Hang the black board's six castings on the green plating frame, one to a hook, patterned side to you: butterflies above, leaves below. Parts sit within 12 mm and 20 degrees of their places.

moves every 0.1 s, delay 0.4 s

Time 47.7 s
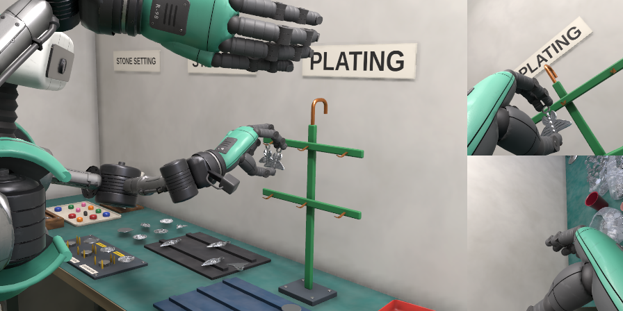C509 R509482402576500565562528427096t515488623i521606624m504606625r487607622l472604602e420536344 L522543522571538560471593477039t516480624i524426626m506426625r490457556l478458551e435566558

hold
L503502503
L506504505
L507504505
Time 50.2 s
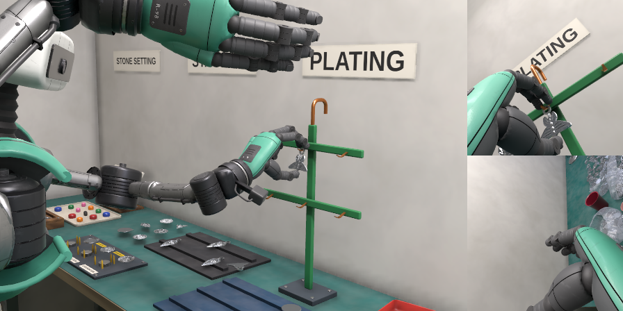C509 R509482402576500565562527427096t515488623i521606624m504606625r487607622l472604602e420536344 L533545528573530561477596482051t515486624i524421626m506420625r490458557l478459552e435567557

L493499495r500500502
L489498491r500500502
L485498487t500502500i500497500m500497500r500500502l500500501
L483497486t500503500i500496500r500500502
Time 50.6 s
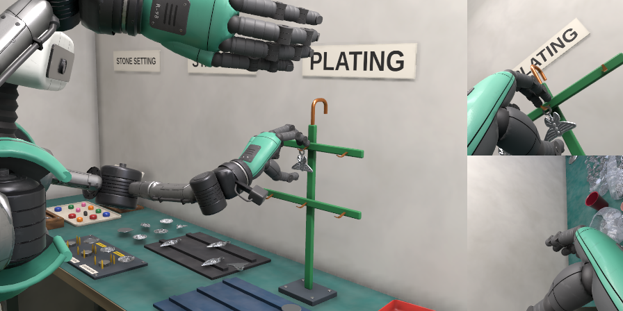C509 R509482402576500565562527427096t515488623i521606624m504606625r487607622l472604602e420536344 L532546528573530561477596482055t515488624i524419625m506418625r490460562l479461557e435566557

L483496486t500503500i500497500m500497500
L484496487e503498497
L487496489
L493497494
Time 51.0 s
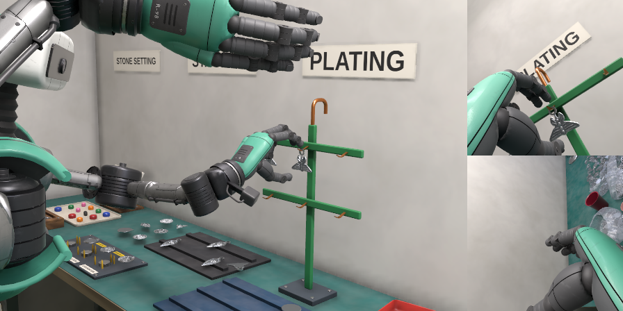C509 R509482402576500565562527427096t515488623i521606624m504606625r487607622l472604602e420536344 L527545523573529561477596482058t515489624i524417625m506417625r490460565l479461559e435567557

hold
hold
hold
Lt500503501i499497501m500505499
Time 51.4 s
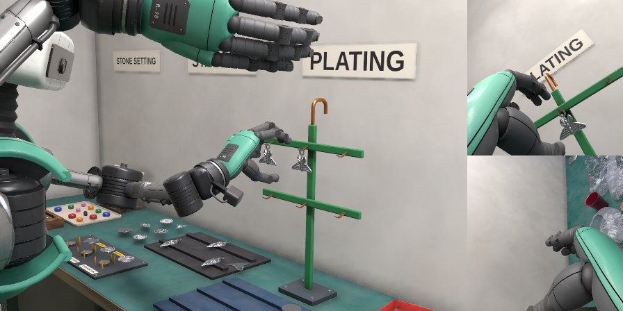C509 R509482402576500565562527427096t515488623i521606624m504606625r487607622l472604602e420536344 L521543518573529561477596482062t515491624i524415625m506415625r490460566l479461560e436566556

Lt500509501i496490501m499521490
Lt500515500i494487500m499535472
Lt500516498i494485497m500532458
Lt500512498i495490497m501518466
Lm501506483
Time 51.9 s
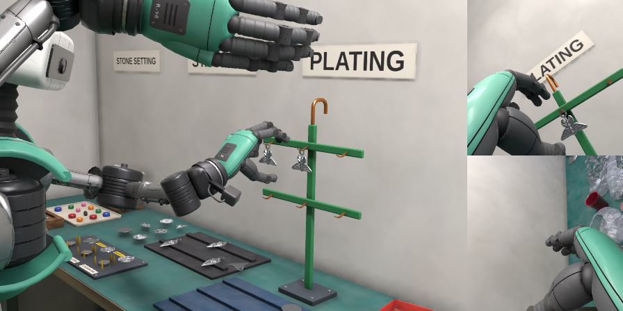C509 R509482402576500565562527427096t515488623i521606624m504606625r487607622l472604602e420536344 L521543518573529561477596482064t515495625i522410626m506424622r490460566l479461560e436566556

Lm501502493
Lm500500495
Lm500500496
hold
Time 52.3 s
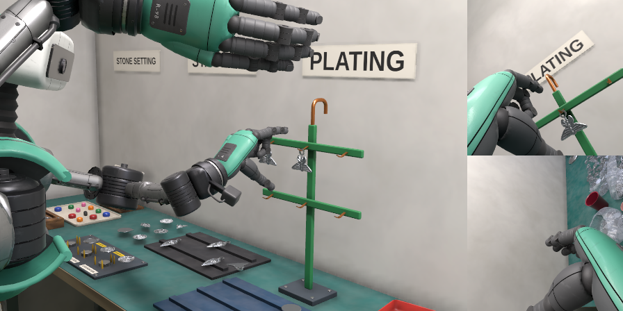C509 R509482402576500565562527427096t515488623i521606624m504606625r487607622l472604602e420536344 L521543518573529561477596482071t515512623i516396624m506456581r490460566l479461560e436566556

hold
hold
hold
hold
hold
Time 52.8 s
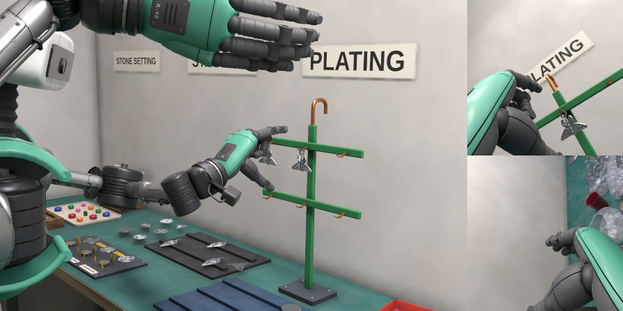C509 R509482402576500565562527427096t515488623i521606624m504606625r487607622l472604602e420536344 L521543518573529561477596482072t515513623i515395624m506457575r490460566l479461560e436566556

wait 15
L490505500501501503500t500492502i500507502
L482511502502502506500t500490503i500511503m500500499
L481515507504503511500t500494501i500507501m500500499
L485515511505505515500t500496500i500505500m501500500
L488515513505506517500m500500501e479495524
L490515514505507517500t500497500i500504500
L492514514505507517500t500496500
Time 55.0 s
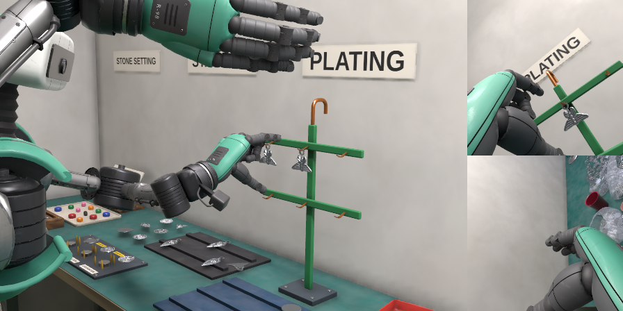C509 R509482402576500565562527427096t515488623i521606624m504606625r487607622l472604602e420536344 L515548519572534560468594486059t515504625i515404626m506456574r490460566l479461560e432568560

L492515514505508517500i500504499
L493514514505509516500t500497500
L494513514504509516500t500497499i500503496
L494512513503509516500t500497498
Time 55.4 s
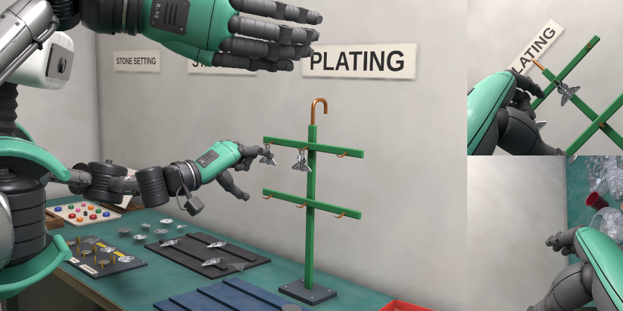C509 R509482402576500565562527427096t515488623i521606624m504606625r487607622l472604602e420536344 L511555525567548557444583497054t515501625i515408625m506457575r490460566l479461560e423566570

L494513513504510516500t500496495i500502495
L495513513504511515500t500496497i500501500m500500499e476485516
L495513513503511515500t500494501i500505500m500500498r500499498l500500498
L496512513502511515500t500500498i500502496m500500499r499500500l501500500
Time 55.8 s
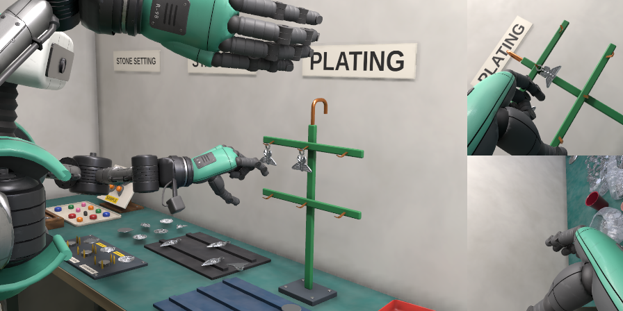C509 R509482402576500565562527427096t515488623i521606624m504606625r487607622l472604602e420536344 L508561530561560552426567510047t515496624i515413622m506456575r490460566l479461560e412563578

L496512513502512515500t500497491i500503492m500500501r500500501l500500501
L496513514502512515500t500498498i500500499m500500501r500500501l500500501
L496513514502512515500t500501499i500500498
L497513513501513514500t500498494i500502496
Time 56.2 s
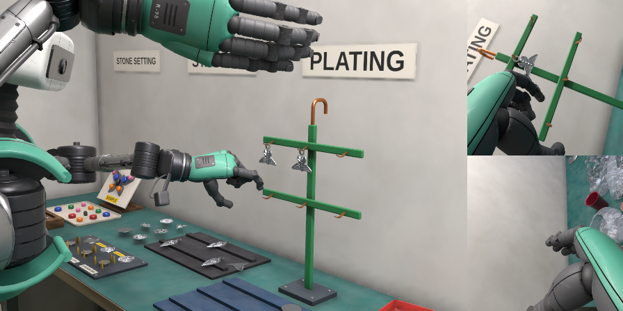C509 R509482402576500565562527427096t515488623i521606624m504606625r487607622l472604602e420536344 L505568536554571545416548525040t515491622i515417620m506456573r490460565l479461559e403557584

L497514513501513514500t500498498i500502499
L497513513501514514500t500501498i500501497
L497513513500514513500t500496493i500503494
L498514513499514513500t500498499i500501500
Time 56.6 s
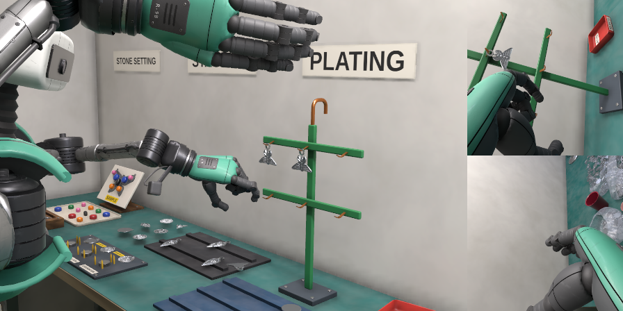C509 R509482402576500565562527427096t515488623i521606624m504606625r487607622l472604602e420536344 L503574541545580538414528542037t516489616i516418614m506456574r490460566l479461560e395552586

L498515514499515513500t499500498i500500498
L498514514499515512500t499501500i500500499
L498514513499515512500t500497498i501504497m500500499r500500499l500500499
L499515513498516512500t501499498i500499500m500500501r500500501l501500500
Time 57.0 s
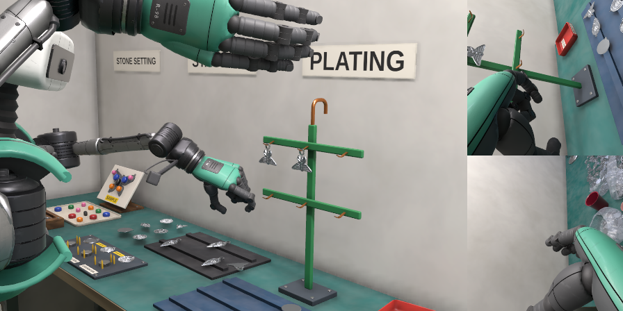C509 R509482402576500565562527427096t515488623i521606624m504606625r487607622l472604602e420536344 L502579546537587531419514557032t516486611i516421609m506456574r490460566l479461560e393550587

L500515513498516511500t500498500i500502500m500500499r500500499l500500499
L500516514497516510500t501500498i500499499m500500501r500500501l500500501
L500516514497516510500t500500501i500501499m500500499r499500500l500499500
L500517514497516510500t500497500i500503499m500500498r500500498l500499498e520502493
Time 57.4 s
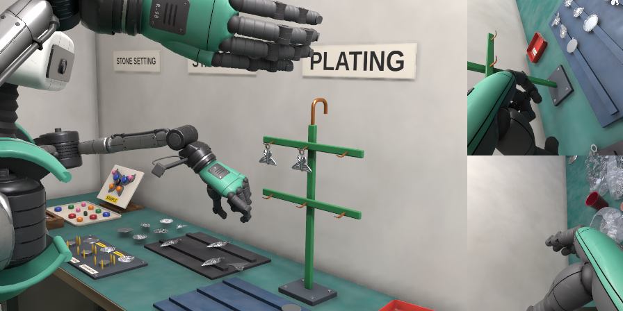C509 R509482402576500565562527427096t515488623i521606624m504606625r487607622l472604602e420536344 L501586552525594521435501576031t515485610i516423609m506456574r490460566l479461559e396550586

L501518514497516510500t500500498i500499499m500500501r500500501l501500500
L502518515496516509500t500498498i500501499m500500501r501500500l500501500
L503520516495516509500t500501498i500498500r500500501l500500501
L505521516495516508500l500500501
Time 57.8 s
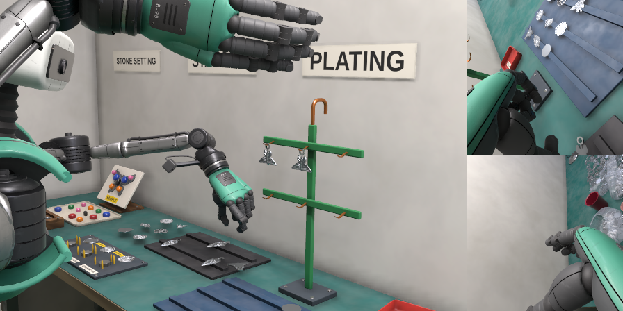C509 R509482402576500565562527427096t515488623i521606624m504606625r487607622l472604602e420536344 L500594558515598512455496589030t515484610i516423608m506456573r490460565l479460559e403553584

L507522515496514507500
L507521513498508504500
L507518510
L504511507
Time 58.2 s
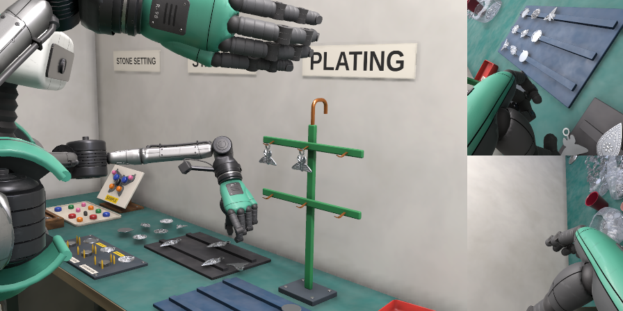C509 R509482402576500565562527427096t515488623i521606624m504606625r487607622l472604602e420536344 L501601564505600503475498597029t516483608i516423608m506457574r490460566l479461559e412554580

hold
L500499501500500500500
L500499500
hold
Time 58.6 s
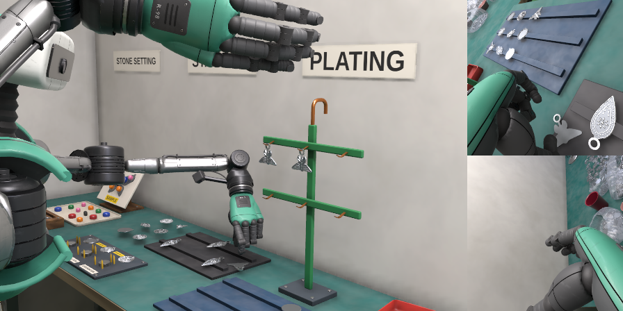C509 R509482402576500565562527427096t515488623i521606624m504606625r487607622l472604602e420536344 L503610569500600500485500599030t515484607i516422608m506457574r490460566l479461560e425557572

hold
hold
L501507502500499500500
L502514503500498500500
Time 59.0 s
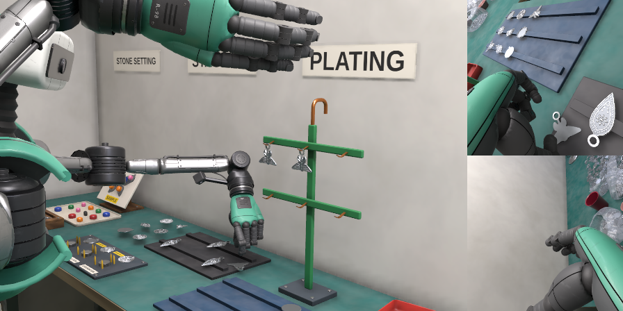C509 R509482402576500565562527427096t515488623i521606624m504606625r487607622l472604602e420536344 L503610569500600500485500599030t515484607i516422608m506457574r490460566l479461560e425557571

L502519502
L501520501
L500517501
L500511500
L500506500500499500500
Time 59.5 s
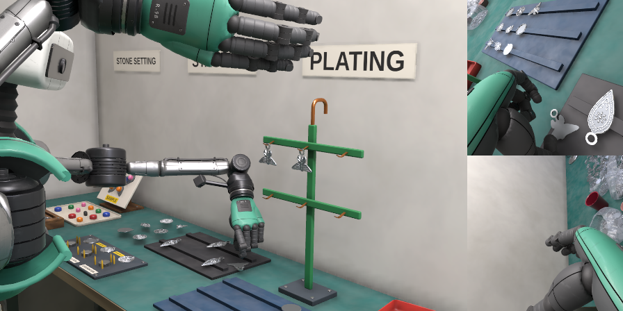C509 R509482402576500565562527427096t515488623i521606624m504606625r487607622l472604602e420536344 L504613570500600500483500599030t515484607i516422608m506457574r490460566l479461560e426559570

hold
hold
hold
Lt501496499i500505500
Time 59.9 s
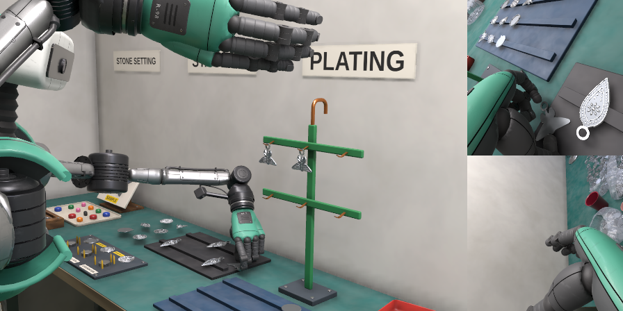C509 R509482402576500565562527427096t515488623i521606624m504606625r487607622l472604602e420536344 L504620570500600500483500599030t515484607i516422608m506457574r490460566l479461560e427561569

hold
Lt501494500i500505500
Lt500499500i500501500
Lt501496499i501504498m500500499r500500499l500500499
Lm500500498r500500498l500500498
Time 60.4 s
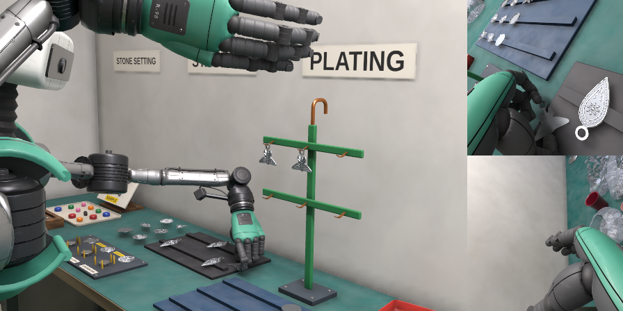C509 R509482402576500565562527427096t515488623i521606624m504606625r487607622l472604602e420536344 L504620570500600500482500598026t516482606i516425608m506457574r490460566l479461560e427561569

Li501505499m500500497r500500497
L500499499t500495499m500500497l500499498
L500498499i501506499r500499498l501499498
L500497500t500494499i501507498m500500498r500499498
L500496501
L500494500t501492498i501508497m500500498r500500498l500500498
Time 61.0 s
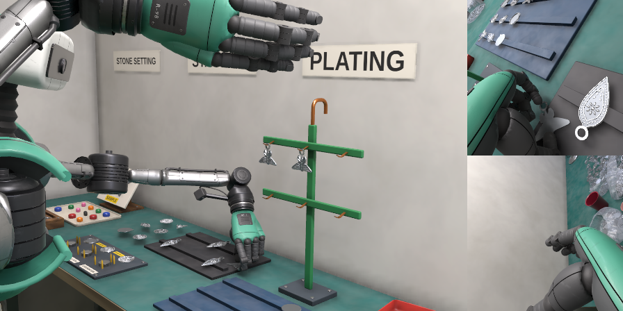C509 R509482402576500565562527427096t515488623i521606624m504606625r487607622l472604602e420536344 L504620570500600500482500598026t516481606i517425607m506456572r490460564l478461558e427561569

L500492500
L499489500
L499485500t501490498i501510497m500500499r500499499
L500480500e497488505
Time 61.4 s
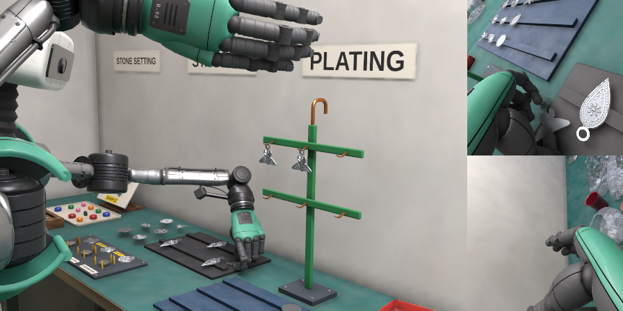C509 R509482402576500565562527427096t515488623i521606624m504606625r487607622l472604602e420536344 L504619570500600500482500598026t516481607i517426608m506456569r490459562l479460556e426560569

L500482500t501489497i502511496m500499498r500499499l500499499e498490504
hold
Lt501487496i502512496r499500499l500500499
L500500501
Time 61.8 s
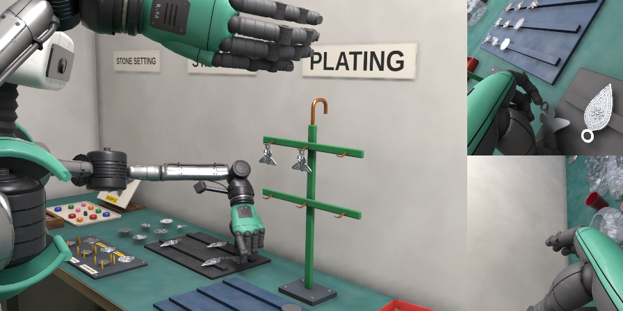C509 R509482402576500565562527427096t515488623i521606624m504606625r487607622l472604602e420536344 L504615570500600500482500598026t516481607i516426608m506456568r490459560l479460555e426559570

Lt501486496i502514495m500500499r500499499l500500499
hold
Lt502485495i503515494m500500498r500499498l500499499
hold
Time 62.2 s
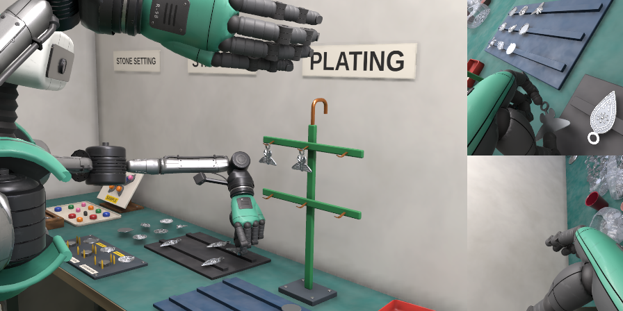C509 R509482402576500565562527427096t515488623i521606624m504606625r487607622l472604602e420536344 L504610570500600500482500598026t516481607i516425608m506455566r490458559l478459553e425557571

Ri499500500m500493500r500499500 Lt503484495i503516494l501500499
Ri497500500m500467494r500480501l501492504
Ri495500500m501445473r501448487l503463506
Rm502451457r502438457l507439486
Ri497500500m502474462r502460448l506448460 Li502517493m500500499r500500499l500499499
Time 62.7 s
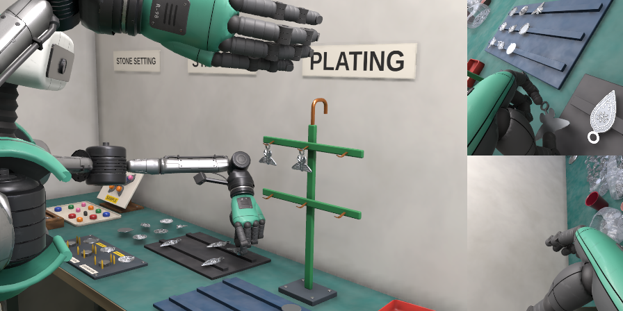C509 R509482402576500565562527427096t515488623i521606624m504606625r487607622l472604602e420536344 L504610570500600500482500598026t515481607i517425608m506455564r490457557l478458552e425557571

Rr502488462l504475456
Rm500498493r501499488l500497472
Rm500499494r500500498l500500492
R501500501t500502501i500496501r500500497l500501496 L499499499
